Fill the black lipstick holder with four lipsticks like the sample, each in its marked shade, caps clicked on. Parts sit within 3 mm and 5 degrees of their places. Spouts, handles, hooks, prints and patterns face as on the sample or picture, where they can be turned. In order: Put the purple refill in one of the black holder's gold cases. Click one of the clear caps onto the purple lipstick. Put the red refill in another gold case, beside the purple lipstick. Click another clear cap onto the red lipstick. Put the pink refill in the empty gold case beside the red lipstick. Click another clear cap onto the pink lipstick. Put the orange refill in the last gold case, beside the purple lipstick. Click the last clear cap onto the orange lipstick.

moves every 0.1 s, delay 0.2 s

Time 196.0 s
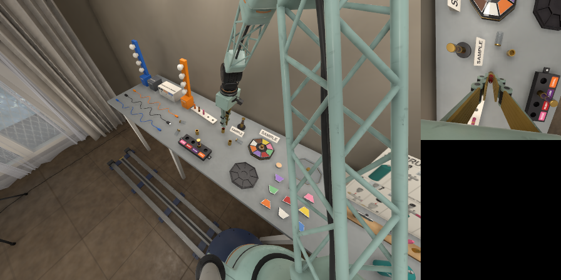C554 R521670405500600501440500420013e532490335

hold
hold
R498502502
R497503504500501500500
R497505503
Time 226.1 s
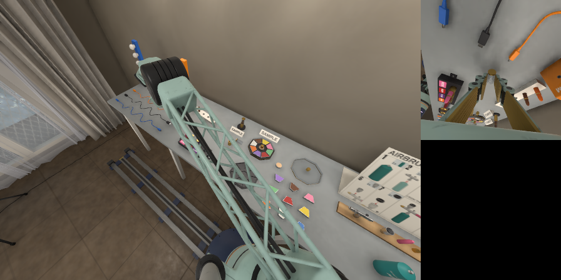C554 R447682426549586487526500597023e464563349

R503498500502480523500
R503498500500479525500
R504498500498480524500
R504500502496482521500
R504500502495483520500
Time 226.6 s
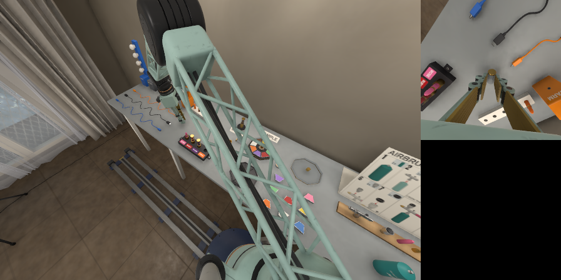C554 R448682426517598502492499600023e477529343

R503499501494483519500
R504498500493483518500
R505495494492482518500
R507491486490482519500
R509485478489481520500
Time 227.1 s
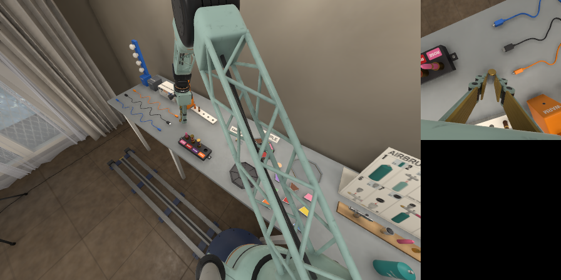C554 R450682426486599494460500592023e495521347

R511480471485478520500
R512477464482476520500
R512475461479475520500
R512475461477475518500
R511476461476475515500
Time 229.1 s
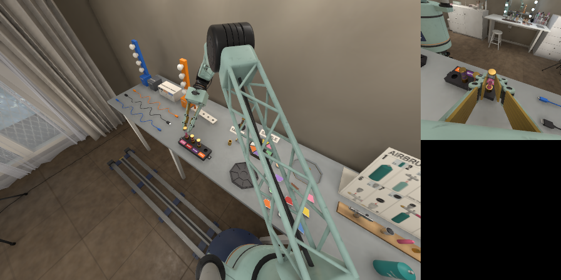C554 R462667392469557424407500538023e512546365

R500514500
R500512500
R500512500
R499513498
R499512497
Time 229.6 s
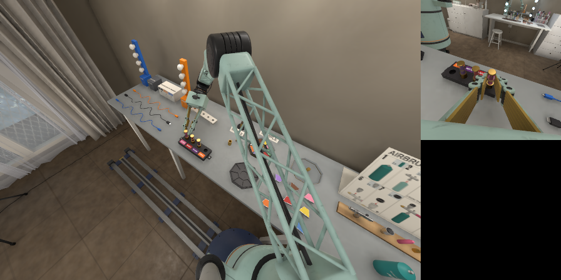C554 R462674392469557424407500538023e512552367

R499510498
R499507498
R500500499502500499500
R500494500
R500492500
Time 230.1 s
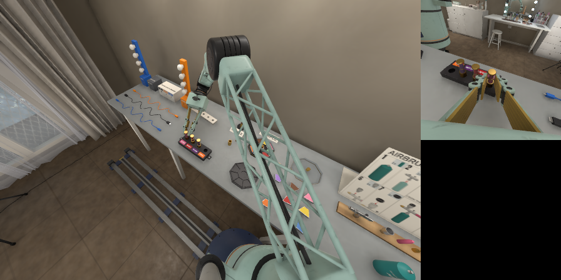C554 R462676392468556423407500538023e511554368

hold
hold
hold
R500504501
R500509501
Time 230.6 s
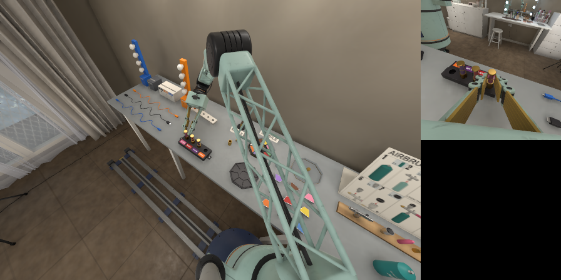C554 R462674391469558424407500538023e511551366

R500508500
hold
hold
R500502500501500499511
hold
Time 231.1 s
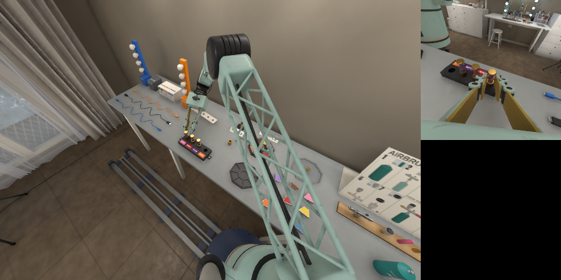C554 R462676392469557424407500538023e511553367

R500502500500500500500
hold
R501498501
R502490504
R504483509
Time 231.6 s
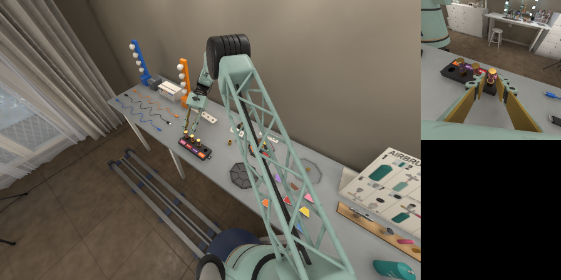C554 R462676392469557424407500538034e511553367

R504482510502498499500
R502485508505495498500
R499490503510489496500
R498495501517483495500
R497497505523478495500
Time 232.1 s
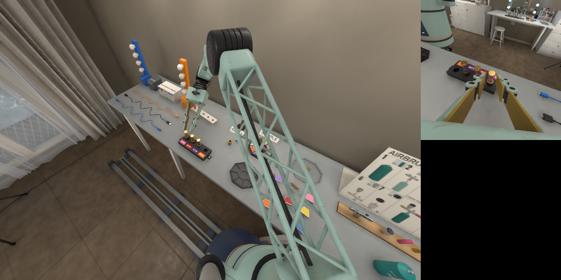C554 R463669396473561426406500534034e512549366

R498496514527475495500
R500496530529474497500
R501496543530473500500
R504496551530473503500
R504496553530474506500
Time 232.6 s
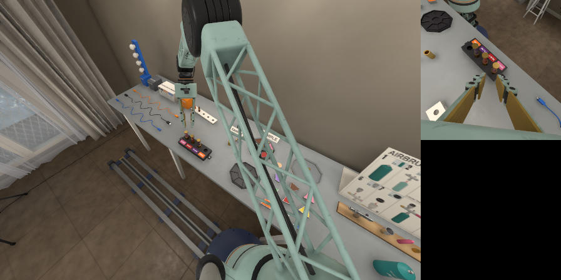C554 R463667404502588453400498493034e498529353

R506497554530474508500
R507497555528475510500
R507497555523480511500
R507498557518485509500
R506499558511491506500
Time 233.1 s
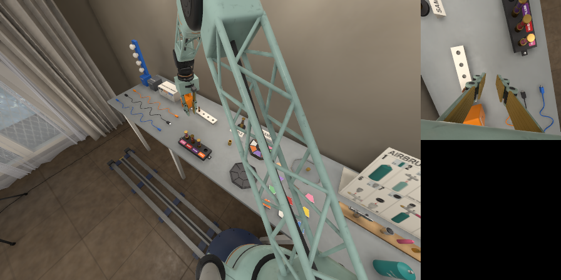C554 R465666432499600500414499449034e500512344

R505500556506496503500
R505501547
R504503534503500501500
R502508519
R500512508
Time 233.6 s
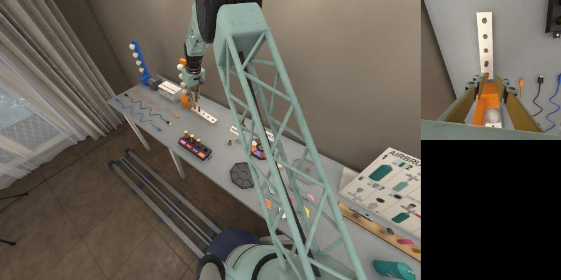C554 R468665459491599510421499439034e507521352

R499510501
R500503500
hold
hold
R500508501
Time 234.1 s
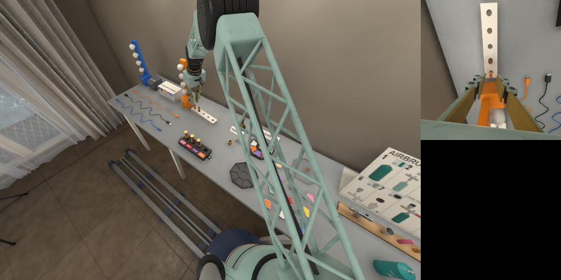C554 R468669462490599512421500439034e507526355

R499516502
R499524502
R500524501
R500519500
R500512500
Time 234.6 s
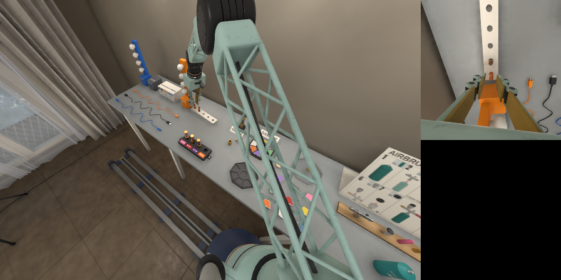C554 R468676463490599512421500439034e507529356

hold
R500501500
hold
hold
R500500500500500500466
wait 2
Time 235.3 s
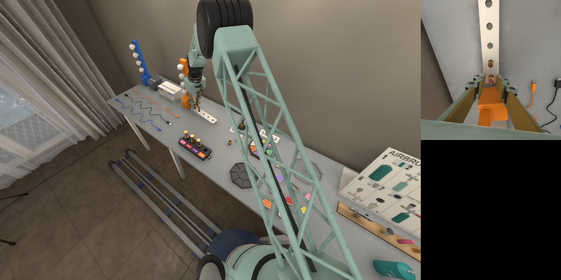C554 R468680463490599512421500439034e506532357

hold
hold
hold
hold
hold
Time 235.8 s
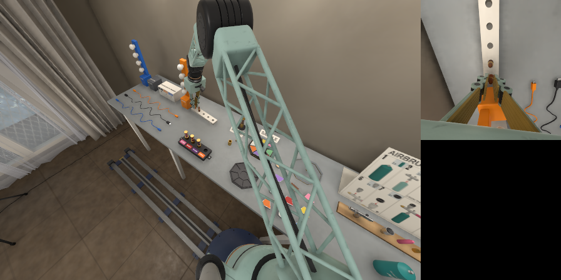C554 R468680463490599512421500439014e506532357

R500495500
R500486500
R501473499
R502462498
R506461491499504500500
R513469481499511500500
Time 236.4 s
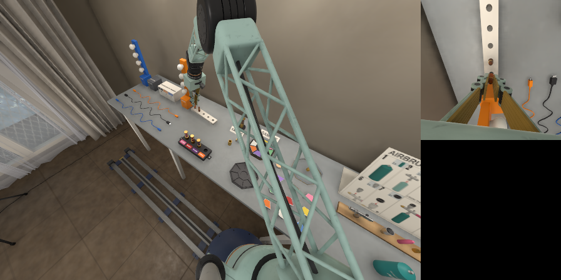C554 R468672462490599513421500439013e507528356

R521482471499517500500
R528492462499521499500
R531498458499523499500
R532501456498524499500
R532501456497525499500
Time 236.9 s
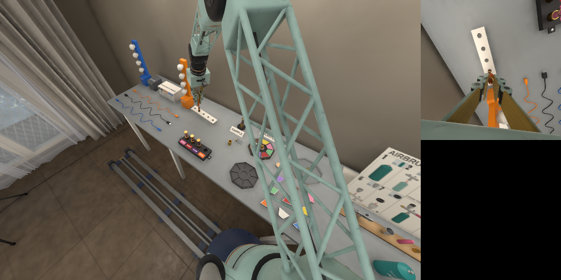C554 R478661449493598516407500462013e511509346

R531501456497525499500
R531500456497524499500
R531500457497524499500
R532501457497525499500
R531501457498525498500
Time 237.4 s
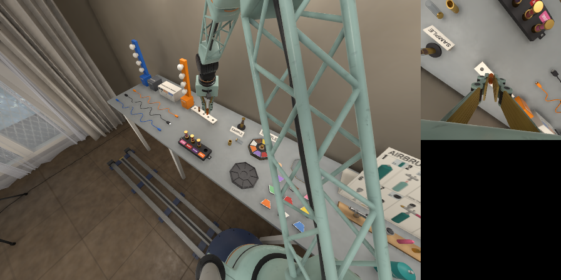C554 R495661425499598518400498506013e517493334

R531501457498525498500
R532501457498525499500
R532501458497524499500
R532501457497524499500
R531501458498525499500
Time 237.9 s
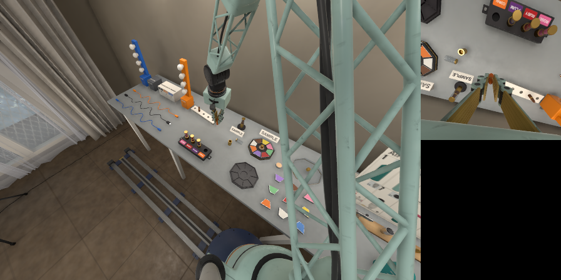C554 R512661403507599516413498550013e522482325

R531501458498525499500
R528506464498521499500
R521516473498516499500
R513522484498510499500
R506521493498505498500
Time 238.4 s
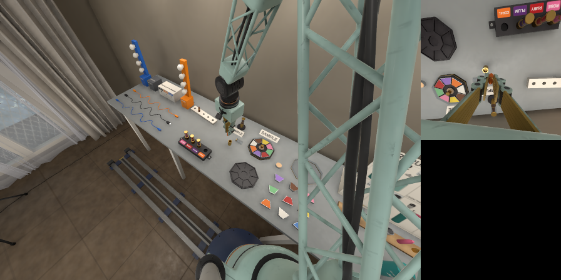C554 R527663382511599511440498580013e529475318

R502514498
R500506500
hold
hold
R500503500
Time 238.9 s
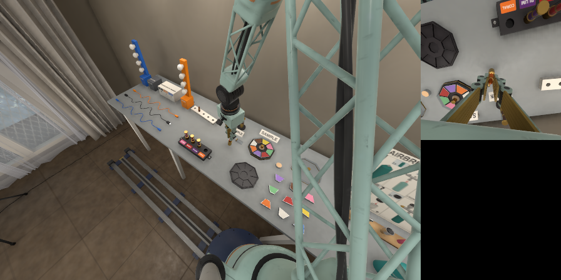C554 R529670379514599508446500584013e528479324

R501507501
R501510501
R500511500
R500511500
R500513500
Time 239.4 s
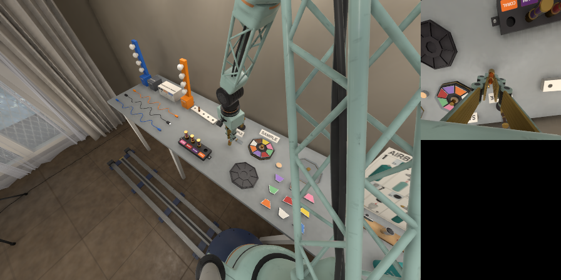C554 R530673379514599508446501584013e528481325

R500516500
R500516500
R500511500
hold
hold
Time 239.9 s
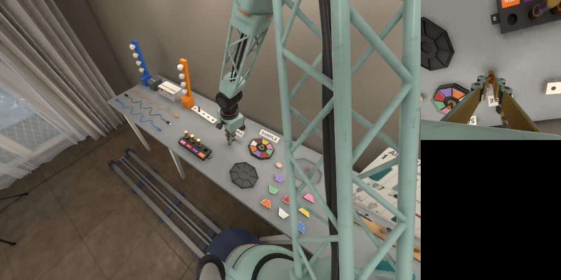C554 R530678379514599509446500584013e527485329

R501502500
R500494500500501501500
R493489497500504500500
R484488493500508500500
R470490488500514500500
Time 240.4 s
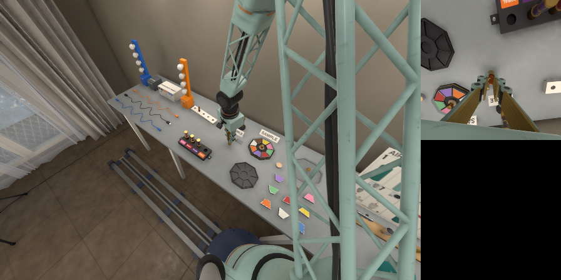C554 R529676379513599509447500585013e527484328

R459489485500520500500
R451488481499524500500
R450489481499525500500
R450490481499525501500
R453491481499523502500
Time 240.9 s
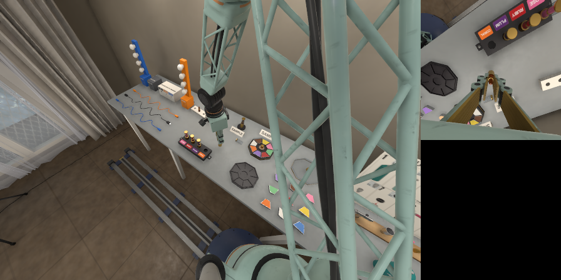C554 R510670371517598505478499597013e515480321

R463494485499519502500
R473498490499514502500
R486505495499507502500
R496511498499502502500
R500509500
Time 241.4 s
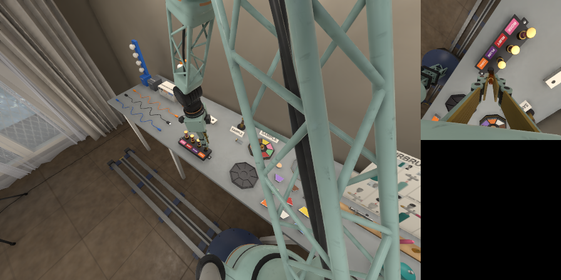C554 R491667364517598499512499599013e502479314

hold
hold
hold
hold
R500503501
R500506501
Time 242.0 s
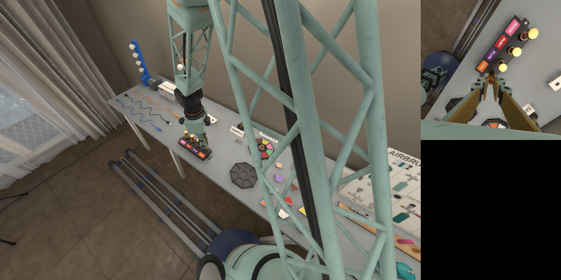C554 R490669363516599498512500599013e501481316

R500509501
R500510500
R500512500
R500511500
R500507500
